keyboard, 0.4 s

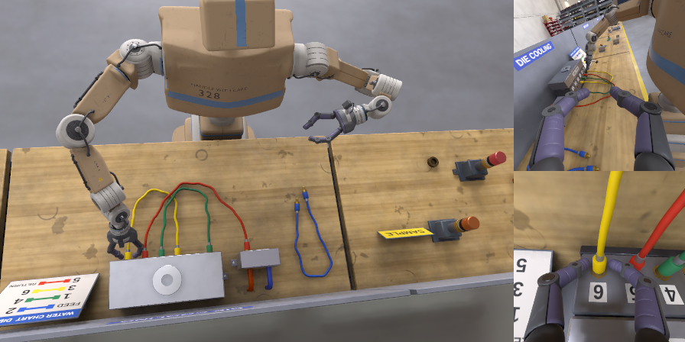R -254 1361 121, 5 88 -48, 99 0 11, 28, tips 0 -23 146, 0 22 146. L 329 1069 494, -92 25 -32, -26 24 94, 30, tips 0 24 146, 0 -23 147. Base. Camera 1426, 14 94 31, 99 -14 0

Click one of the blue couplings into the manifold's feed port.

R> r18 w8 q2 z2
